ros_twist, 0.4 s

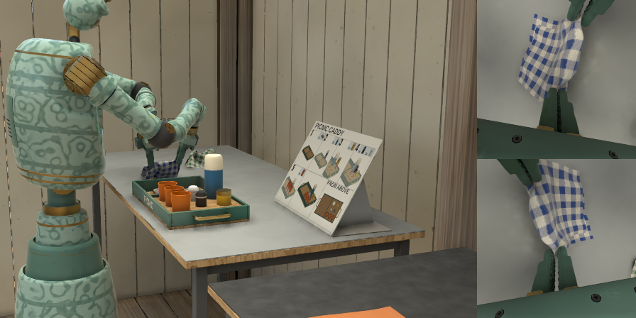R 447 74 76, -20 31 -93, 4 95 31, 6. L 337 71 75, 18 32 -93, 8 -95 -31, 2. Base. Camera -256 -2318 556, 36 91 -19, 93 -37 0

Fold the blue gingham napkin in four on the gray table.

right_twist: {linear: {x: 0.009, y: -0.079, z: -0.066}, angular: {x: 0.02, y: -0.01, z: 0.00}}
right_gripper: {position: 0.008}
left_twist: {linear: {x: 0.010, y: -0.078, z: -0.068}, angular: {x: 0.03, y: 0.00, z: 0.00}}
left_gripper: {position: 0.001}
cmd_vel: {linear: {x: 0.000, y: 0.000}, angular: {z: 0.000}}
